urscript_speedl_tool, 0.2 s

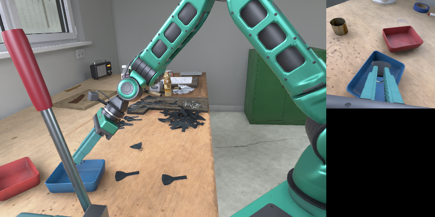R -293 371 583, -66 71 -26, -36 0 93, 16. Camera 460, -2 35 94, 100 5 0

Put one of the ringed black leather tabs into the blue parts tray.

speedl(in_tool([-0.013, 0.001, 0.016, 0.00, 0.00, 0.00]), a=5)
rq_move(255)
